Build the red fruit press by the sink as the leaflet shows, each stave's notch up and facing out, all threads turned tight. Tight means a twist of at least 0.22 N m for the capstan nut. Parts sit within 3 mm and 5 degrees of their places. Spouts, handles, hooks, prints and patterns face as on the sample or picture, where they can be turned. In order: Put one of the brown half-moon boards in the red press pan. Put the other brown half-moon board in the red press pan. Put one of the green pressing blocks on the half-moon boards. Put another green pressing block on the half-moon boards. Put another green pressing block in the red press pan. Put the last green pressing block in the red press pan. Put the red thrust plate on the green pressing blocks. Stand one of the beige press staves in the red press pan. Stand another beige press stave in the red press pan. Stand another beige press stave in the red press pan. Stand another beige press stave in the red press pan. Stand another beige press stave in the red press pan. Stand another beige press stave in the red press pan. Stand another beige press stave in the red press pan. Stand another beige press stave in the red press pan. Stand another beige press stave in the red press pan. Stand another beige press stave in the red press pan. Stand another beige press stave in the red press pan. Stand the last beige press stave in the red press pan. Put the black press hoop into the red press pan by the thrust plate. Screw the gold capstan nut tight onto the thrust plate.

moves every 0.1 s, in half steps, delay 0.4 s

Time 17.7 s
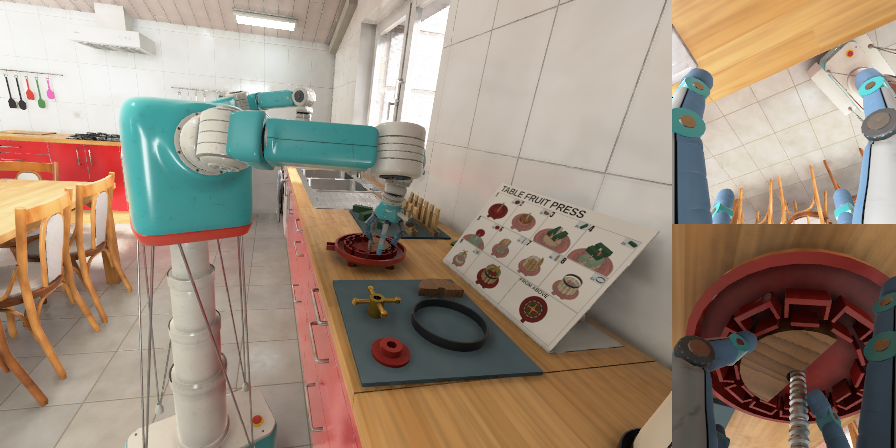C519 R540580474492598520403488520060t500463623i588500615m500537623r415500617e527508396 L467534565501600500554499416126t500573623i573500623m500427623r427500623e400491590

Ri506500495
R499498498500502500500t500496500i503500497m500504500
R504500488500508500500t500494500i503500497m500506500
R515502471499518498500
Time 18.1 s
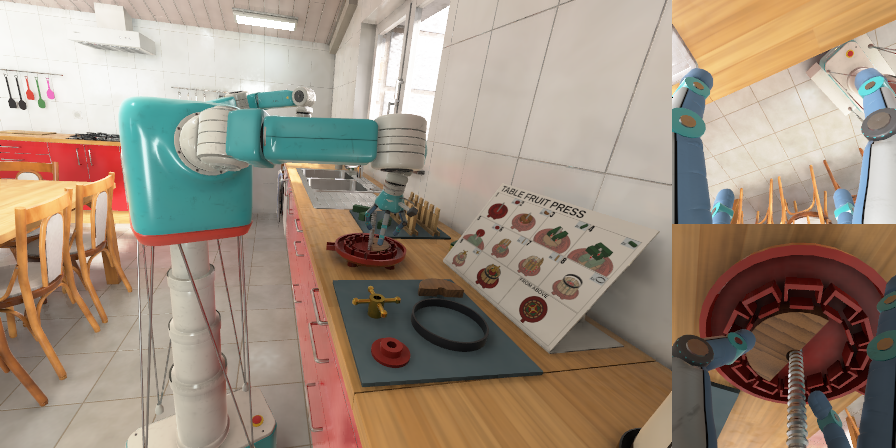C519 R540573474492598520403488520062t500462623i590500614m500538623r407500611e527505395 L467534565501600500554499416126t500573623i573500623m500427623r427500623e400491590

R529512447499536496500e494488460
R541522427500552494500
R548526416499566492500
R552530410497576492500
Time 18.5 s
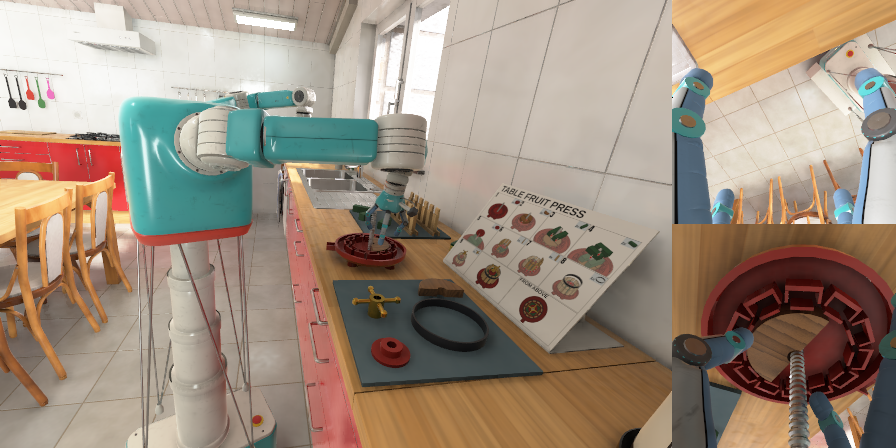C519 R540574474493598520403488522067t500459623i595500610m500540623r404500608e527505394 L467534565501600500554499416126t500573623i573500623m500427623r427500623e400491590

R553530408495578493500
R554530410495578493500
R553530412493572494500
R549526420494562496500e493500481
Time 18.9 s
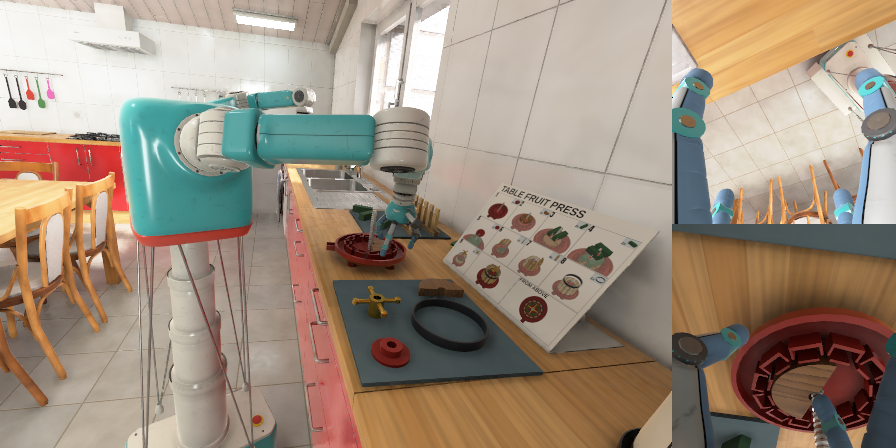C519 R549578460504598520417492555073t500457623i596500608m500543623r404500608e525503384 L467534565501600500554499416126t500573623i573500623m500427623r427500623e400491590

R535520440495546498500
R524510461497528497500
R509504479497512499500
hold
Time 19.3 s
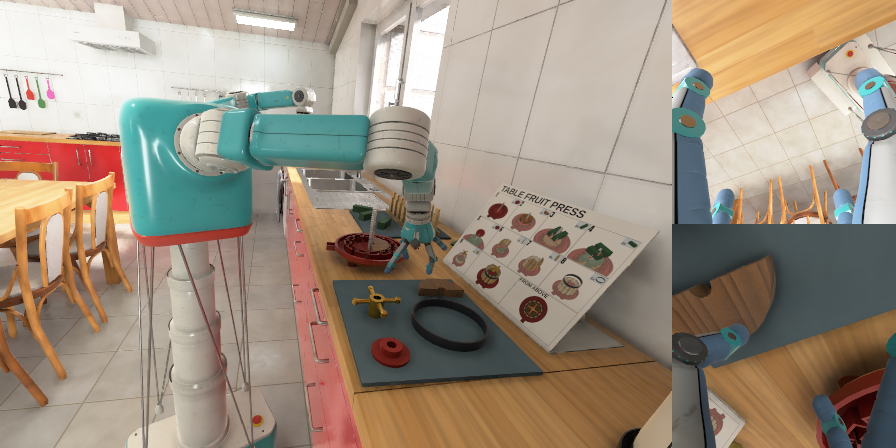C519 R561585440518598510459498591073t500457623i596500608m500543623r404500608e522504375 L467534565501600500554499416126t500573623i573500623m500427623r427500623e400491590

hold
hold
hold
hold
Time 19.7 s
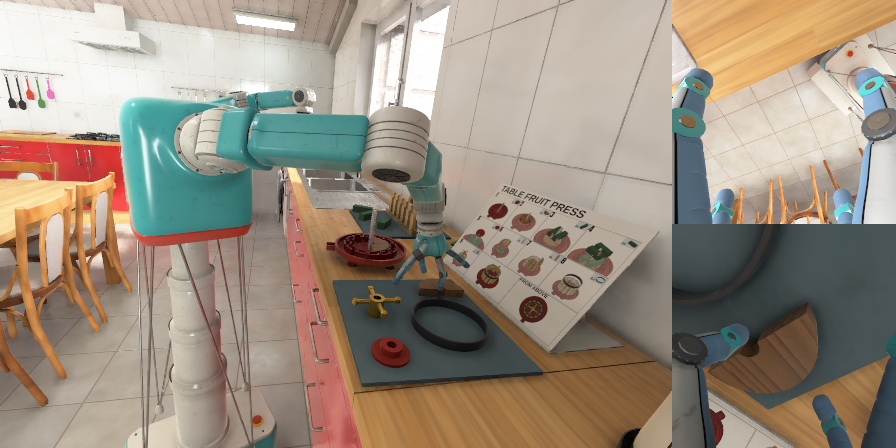C519 R567588430520598502481502598073t500457623i596500608m500543623r404500608e521505373 L467534565501600500554499416126t500573623i573500623m500427623r427500623e400491590

R498498501
hold
hold
hold
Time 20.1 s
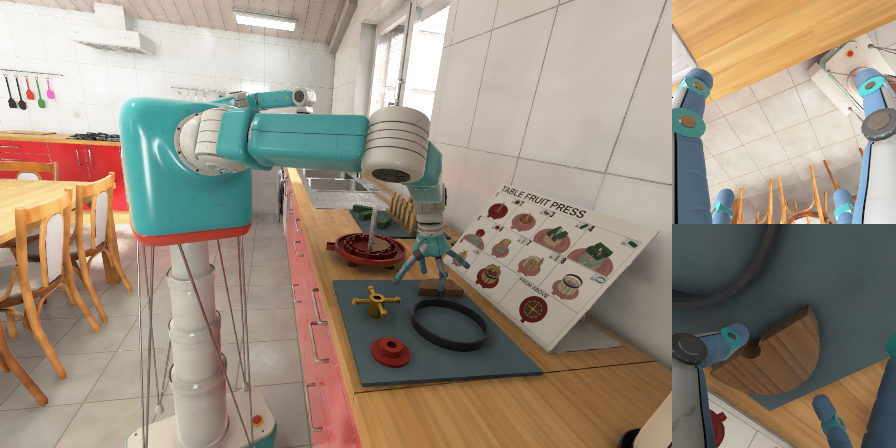C519 R567588430520598502481502598073t500457623i596500608m500543623r404500608e521505373 L467534565501600500554499416126t500573623i573500623m500427623r427500623e400491590

R500504500t500505500m500495500
R500512500502502499500
R499514498t500505500m500495500
R499514498t500505500m500495500
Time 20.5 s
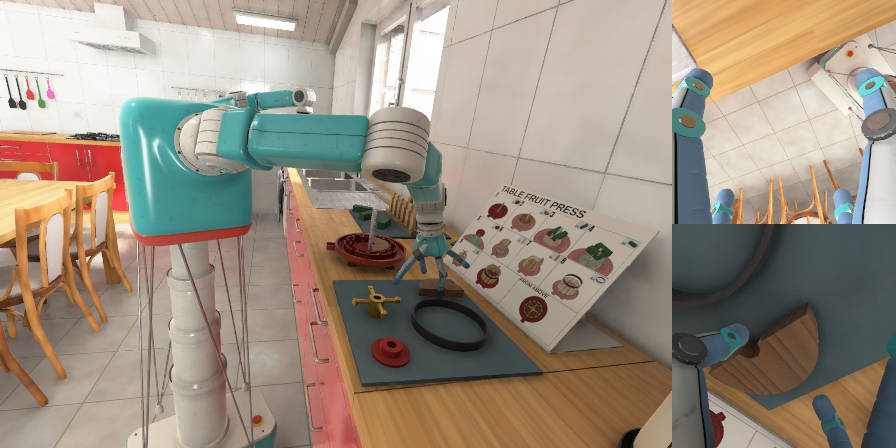C519 R567589431520598502481502598073t500457623i596500608m500543623r404500608e522505374 L467534565501600500554499416126t500573623i573500623m500427623r427500623e400491590

R499510498t500505500m500495500
R497506499t500505500m500495500
Rt500505500m500494500
Rt500505500m500494500
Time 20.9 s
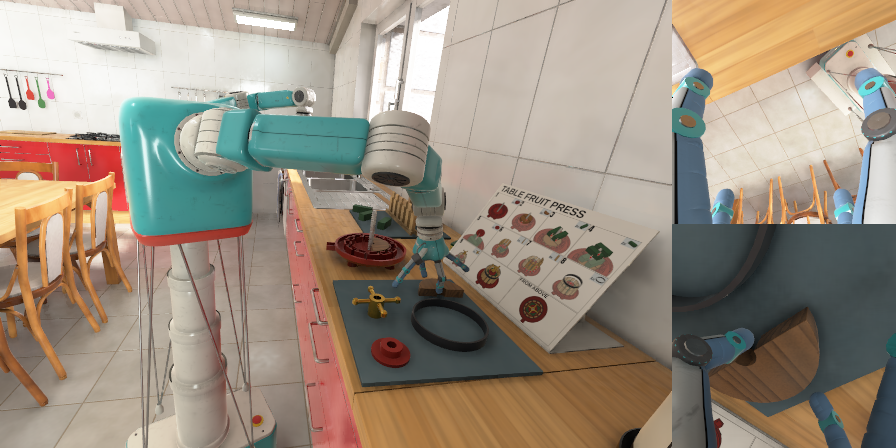C519 R567591431521598503482501598064t500462623i596500608m500539623r404500608e522506374 L467534565501600500554499416126t500573623i573500623m500427623r427500623e400491590

Rt500506500m500494500
Rt500501500m500494500
R500496500t500505499i499500501m500493498r500500501
Rt500512495i496500503m500482493r503500503
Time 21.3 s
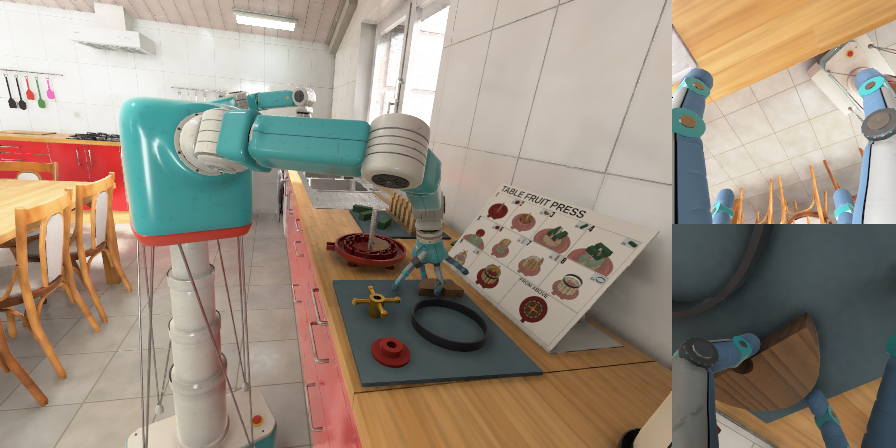C519 R567593430521598503482501598052t500467623i596500608m500533623r404500608e522507374 L467534565501600500554499416126t500573623i573500623m500427623r427500623e400491590

Rt500519492i495500504m500474488r505500504
R497494499t500520492i495500504m500474488r507500506
R496474500t500520492i495500504m500473488r507500505
R488454502500496500500i495500504r505500503
R466440512497476499500i494500504r504500502
